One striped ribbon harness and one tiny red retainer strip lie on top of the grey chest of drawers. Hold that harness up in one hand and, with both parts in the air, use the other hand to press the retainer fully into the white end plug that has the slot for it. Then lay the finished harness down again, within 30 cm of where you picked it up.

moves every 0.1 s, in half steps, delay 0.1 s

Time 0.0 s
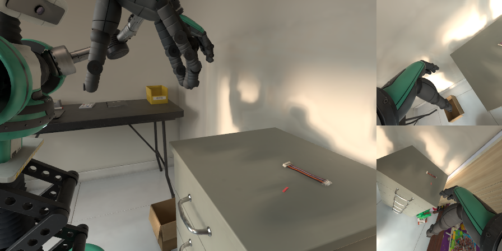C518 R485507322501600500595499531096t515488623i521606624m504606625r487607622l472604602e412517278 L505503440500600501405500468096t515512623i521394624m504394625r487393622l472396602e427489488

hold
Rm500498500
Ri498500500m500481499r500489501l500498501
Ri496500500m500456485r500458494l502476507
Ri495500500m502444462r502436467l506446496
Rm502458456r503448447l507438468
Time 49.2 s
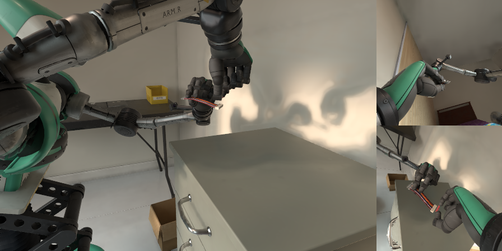C518 R519525373502600507541492591007t518530606i518561608m507544572r490541564l479540557e450509297 L503525386480505402488599508000t515461625i525449626m506446625r491459561l479460555e438564467

R492516504511506496500r500500501
R493516505i500499500
R495512503506502499500
R499508502
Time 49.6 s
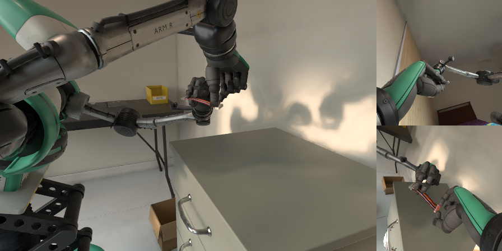C518 R518528374504599513543487589007t518531607i518561608m507544572r490541564l479540558e448512294 L503525386480506402488599508000t515461625i525449626m506446625r491459561l479460555e438564467

R500506500
hold
hold
hold
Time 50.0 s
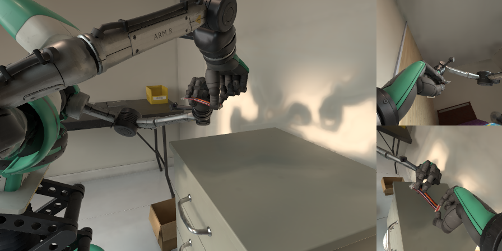C518 R518528374504599513543486589007t518531607i518561608m507544573r490541565l478540559e448513294 L503525386480505402488599508000t515461625i525449626m506446625r491459561l479460555e438564467

hold
Rl500500501
Rm500500501
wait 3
R500500503498496499500
R502498504500492497500
R500498503
hold
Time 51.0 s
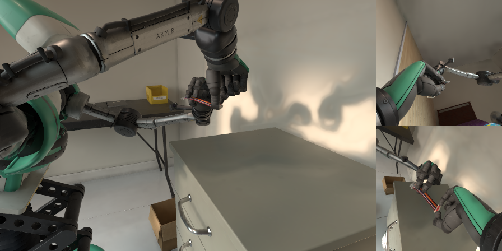C518 R518528375505599513540486591007t518531607i518561608m507544573r490541565l478540559e448512295 L503525386480505402488599508000t515461625i525449626m506446625r491459561l479460555e438564467

hold
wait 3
Lt500494498
hold
hold
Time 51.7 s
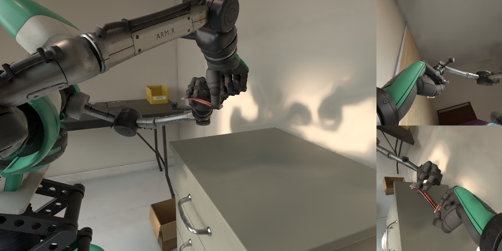C518 R518528375505599513540486591007t518531607i518561608m507544573r490541565l478540559e448513295 L503525386480505402488599508000t515461625i525449626m506446625r491459561l479460555e438564467

Ri500499500
Ri500499500
Rt500499500i500501500
Rt500498500i500502499
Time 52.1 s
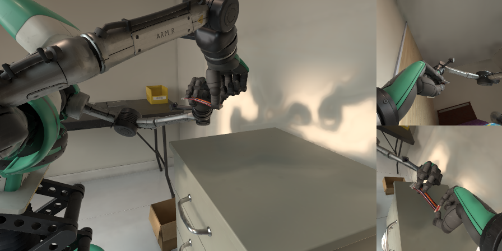C518 R518528374505599513540486591007t518531607i518561609m507544573r490541565l478540559e448513295 L503525386480505402488599508000t515461625i525449626m506446625r491459561l479460555e438564467

Rt500497500i500503500
Ri500504500r500500501
Rt500499500m500500501
hold
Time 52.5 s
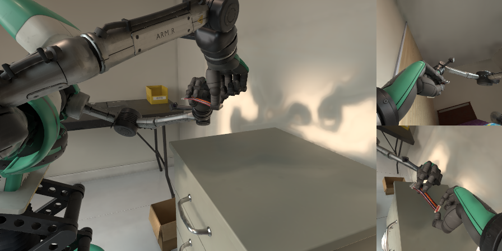C518 R518528374505599513540486591012t518528607i518566608m507544574r490541565l478540559e448513295 L503525386480505402488599508000t515461625i525449626m506446625r491459561l479460555e438564467

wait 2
R496498502
R495498503
R496498505l501499501
hold
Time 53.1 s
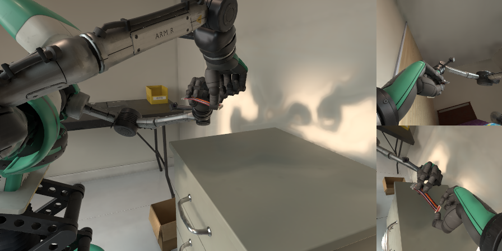C518 R517528375505599513540486591012t518528607i518566608m507544574r490541565l478539559e448513295 L503525386480505402488599508000t515461625i525449626m506446625r491459561l479460555e438564467

R502500504
R502500504
hold
R500496500
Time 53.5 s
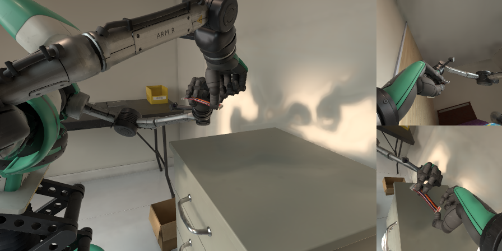C518 R518528376505599513540486591012t518528607i518566608m507544574r490541566l479539560e449512295 L503525386480505402488599508000t515461625i525449626m506446625r491459561l479460555e438564467

R505486491
R507478485
R507482488
hold
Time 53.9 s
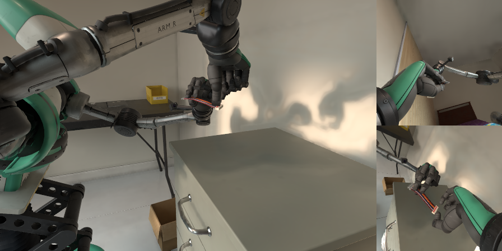C518 R519525374505599514540486591012t518528607i518566608m507544574r490541566l479539560e449511295 L503525386480505402488599508000t515461625i525449626m506446625r491459561l479460555e438564467

hold
hold
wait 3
R499490502t500499500
R499482502496500502500
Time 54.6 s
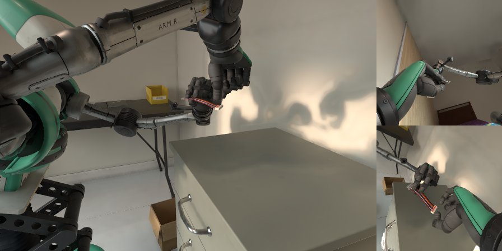C518 R519525374505599513540486591012t518528607i518566608m507544574r490541566l479539560e449511296 L503525386480505402488599508000t515461625i525449626m506446625r491459561l479460555e438564467

R502482507480502512500 L497500500507500495500e506488512
R506490515463506524500 L497500500515500491500e511472519
R508500522451510533500 L500500500522502485500
R510506523448510533500 L498500499529502479500
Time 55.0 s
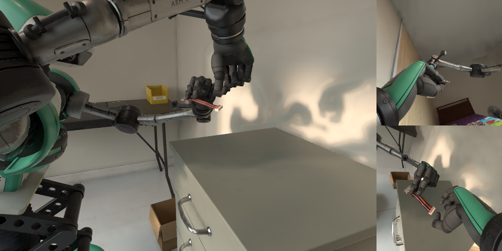C518 R520523375491599492543511589013t518527607i518566608m507544574r490541566l479539560e455500307 L503526386480515403494598517000t515461625i525449626m506446625r491459561l479460555e440560470

R509512517448510533500 L497500495533504478500e517446514
R509514515451508530500 L497500495533502478500
R504518508459508526500 L498500496532502479500
R500520500470506519500 L498500496532502479500
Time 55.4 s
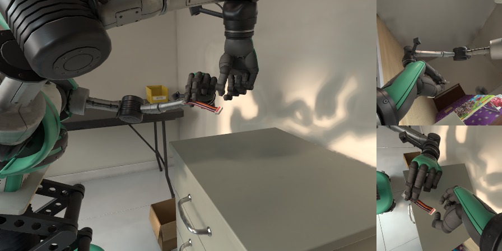C518 R521525377469587462543549576013t518527607i518566608m507544574r490541566l479539560e463492327 L502527386483539409509592538000t515461625i525449626m506446625r491459561l479460555e443550472

R497518490481502511500 L497500495535504479500
R497514488 L495500493535504479500e507438501
L495502493533502478500e505438504
L495502496532502479500e503440502
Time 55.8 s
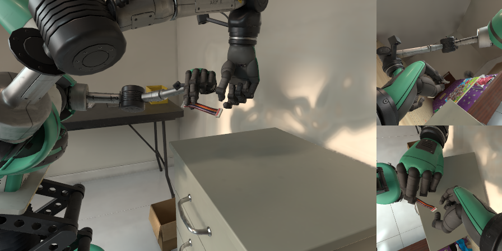C518 R520528375464582455541557571013t518527607i518566608m507544574r490541566l479539560e464492330 L502529385488561422523579558000t515461625i525449626m506446625r491459561l479460555e445538472

L497502498528502481500
L498500496521502486500e501460496
R498498499 L498500496
L498498499504500498500
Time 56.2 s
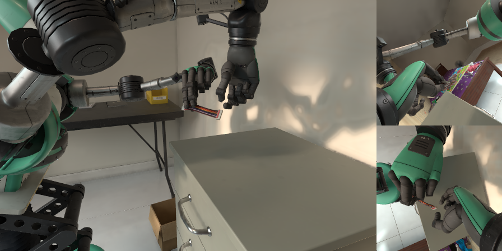C518 R520528375464582455541557572013t518527607i518566608m507544574r490541566l479539560e464492330 L502530385494573432531566568000t515461625i525449626m506446625r491459561l479460555e445530471

hold
hold
R500500500
hold
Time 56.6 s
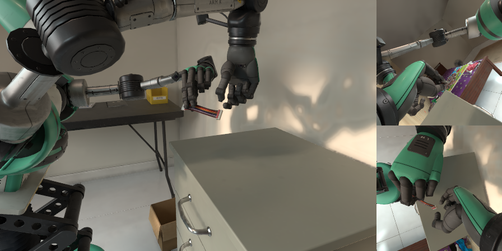C518 R520528375464582455541557572013t518527607i518566608m507544574r490541566l479539560e464492330 L502529385494573432530566568000t515461625i525449626m506446625r491459561l479460555e445530471

hold
hold
R496504502501502498500t500502499i500498499l500500499
R495510503t500503499i500497499m500500498r500500498l500501498
